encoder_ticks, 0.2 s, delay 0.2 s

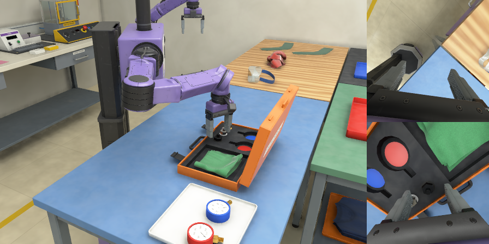R joints 87 96 88 138 -61 -104 -45, 338 -336 67, 0 0 -100, -87 -49 0, 72. L joints 84 106 134 126 11 -165 13, 279 420 291, 0 0 -100, 100 0 0, 94. Torso joints 707. Base. Camera 175 -1412 643, 3 89 -45, 100 -3 0
3036,3137,3044,3614,1350,866,1536,72,3000,3259,3572,3487,2178,174,2192,94,707,0,0,2048

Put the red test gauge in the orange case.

3062,3276,3080,3572,1423,808,1686,84,2998,3259,3574,3487,2180,174,2193,94,707,0,0,2048
